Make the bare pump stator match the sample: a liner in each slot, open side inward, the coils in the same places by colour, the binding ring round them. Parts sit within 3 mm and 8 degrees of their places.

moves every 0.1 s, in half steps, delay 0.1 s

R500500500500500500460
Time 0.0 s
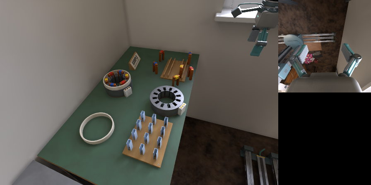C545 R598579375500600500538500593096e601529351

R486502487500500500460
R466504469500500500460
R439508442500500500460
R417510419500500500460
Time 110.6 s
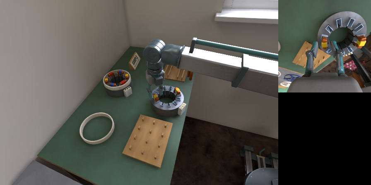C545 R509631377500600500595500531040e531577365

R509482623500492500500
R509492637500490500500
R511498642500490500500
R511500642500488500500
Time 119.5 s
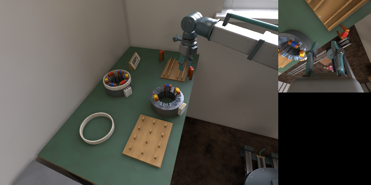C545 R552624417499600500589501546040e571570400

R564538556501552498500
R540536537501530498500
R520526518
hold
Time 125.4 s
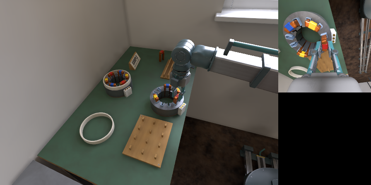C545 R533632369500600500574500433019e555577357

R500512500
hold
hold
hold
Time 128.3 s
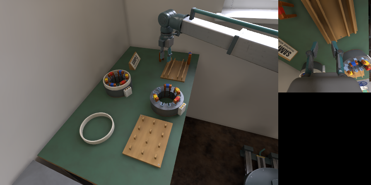C545 R529628449499600500566500424040e547573429

R491502648501506498500
R492506644
R493510623500504500500
R496516598
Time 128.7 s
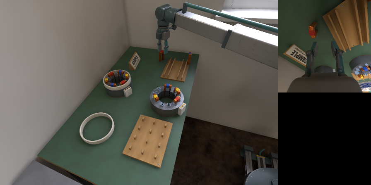C545 R528628473500600500563500423040e544573451

R496514560
hold
hold
hold
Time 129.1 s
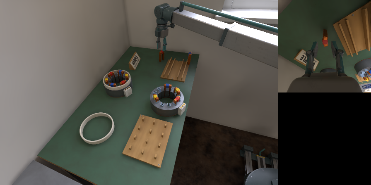C545 R527630483500600499563500422040e543575463

hold
R501512498501496498500
R502524496501492498500
R502534496500492500500
R502534496500494500500
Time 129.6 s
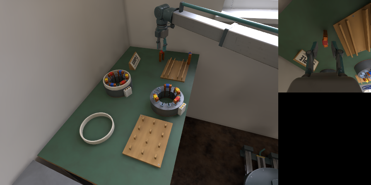C545 R527632482500600500564500423040e543576463

R501524498
hold
hold
hold
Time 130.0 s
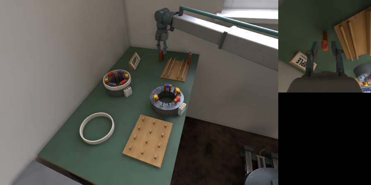C545 R527636482500600500566500425040e543580463

hold
R500500500500500500472
hold
hold
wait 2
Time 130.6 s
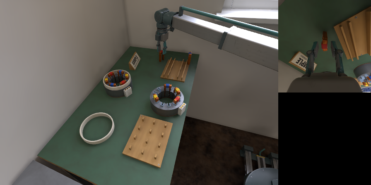C545 R527636482500600500566500425033e543580463

hold
hold
hold
R500488500
R500464500500500500504
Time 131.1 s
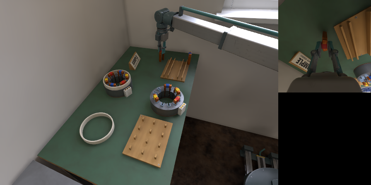C545 R527636482500600500566500425019e543580463

R497434488
R495408464
R490406431500498500500
R485422400500496500500
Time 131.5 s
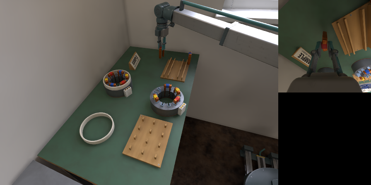C545 R527626479500600500566500425019e543573461

R480444378500494500500
R476466363
R476480358500494500500
R477490357
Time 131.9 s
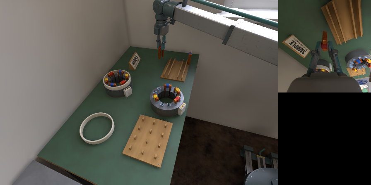C545 R524617460500600500568500427019e541563444

R477496357500494500500
R476498357500494500500
R475498356500494500500
R475498356500494500500
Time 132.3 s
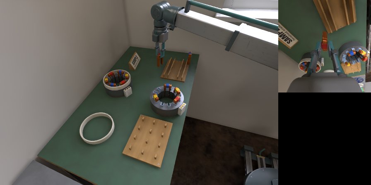C545 R520616437500600501570500429019e538563423

R475498356
R476500357499494502500
R476500357
R476500357498494499500
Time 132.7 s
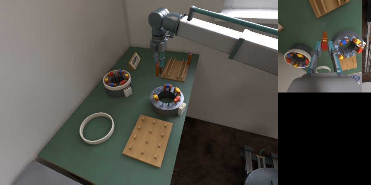C545 R516616414500600501572501431019e536563401

R478502368498496499500
R481504390
R487506423
R493504457
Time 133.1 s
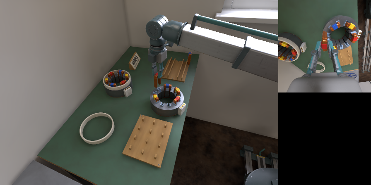C545 R512617393500600501574500433019e534563382

hold
hold
hold
hold
R501504498
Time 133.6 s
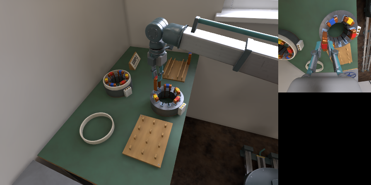C545 R512617389500600500574500433019e533564377

R501508498
R499514497
R499516497
R500522500
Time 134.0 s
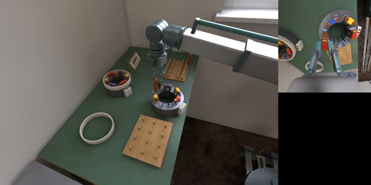C545 R512619389500600500574500433019e533565377

R500526500
R500534500
R500540500
R500544500
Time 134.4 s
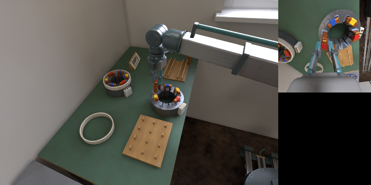C545 R512624389500600500574500433019e533569377

R500546500
R500546500
R500544500
R500534500
